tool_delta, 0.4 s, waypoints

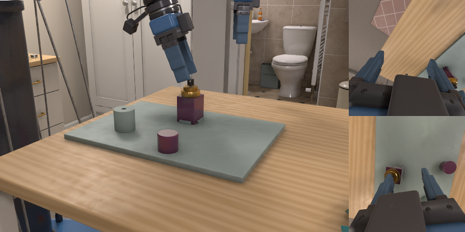R 23 153 741, 35 93 -8, -24 0 -97, 61. L 180 108 993, 0 100 0, -7 0 -100, 94. Camera 1089, 0 32 95, 100 1 0

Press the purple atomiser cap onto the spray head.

R485582528500473500500 L500500500
